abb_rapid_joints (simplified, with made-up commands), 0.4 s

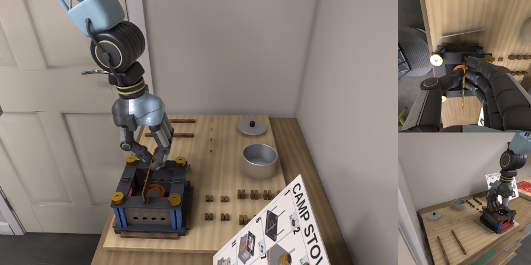R joints -37 29 -28 131 34 20 -12, 563 97 158, 12 -2 -99, 98 -13 12, 0, tips 0 -12 175, 30 9 177, 0 9 177, -30 9 177. Torso joints 589. Base. Camera 646 -483 634, 5 81 -58, 100 -7 -2
MoveAbsJ [-36.7,28.8,-28.2,130.7,34.0,19.6,-11.7], v10, fine, tool0;
g_MoveTo 0.0;
Set_thumb [0.0,-11.6,174.8];
Set_index [30.3,9.2,177.3];
Set_middle [0.0,9.3,177.2];
Set_ring [-30.3,9.4,177.3];
Set_torso [589.5];
Set_base [0.0,0.0,0.0];

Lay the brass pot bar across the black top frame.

MoveAbsJ [-35.9,28.9,-27.6,130.6,34.3,19.9,-12.2], v10, fine, tool0;
Set_thumb [0.0,5.0,166.7];
Set_index [30.3,1.5,174.1];
Set_middle [0.0,0.5,173.5];
Set_ring [-30.3,0.6,173.5];
Set_base [-0.1,0.0,0.0];
